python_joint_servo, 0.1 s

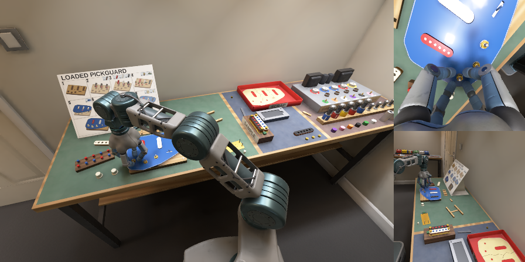R joints 14 -75 46 51 -1 84 -116, 460 402 48, 0 0 -100, -100 1 0, 28, tips 0 -23 157, 23 0 157, 0 24 157, -24 0 158. Torso joints 438. Base. Head -3 44. Camera 22 159 614, 72 -3 -69, -5 -100 0
arm.servo_j([0.237, -1.307, 0.796, 0.889, -0.026, 1.458, -2.032])
arm.gripper.move(0.028)
arm.move_thumb(0.000, -0.023, 0.157)
arm.move_index(0.023, 0.000, 0.157)
arm.move_middle(0.000, 0.024, 0.157)
arm.move_ring(-0.024, 0.000, 0.158)
torso.move(0.438)
base.move(0.000, 0.000, 0.000)
head.move(-0.046, 0.767)

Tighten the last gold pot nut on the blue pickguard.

arm.servo_j([0.247, -1.319, 0.810, 0.890, -0.018, 1.445, -2.518])
arm.move_thumb(0.000, -0.024, 0.157)
arm.move_middle(0.000, 0.023, 0.157)
arm.move_ring(-0.024, 0.000, 0.157)
head.move(-0.045, 0.768)
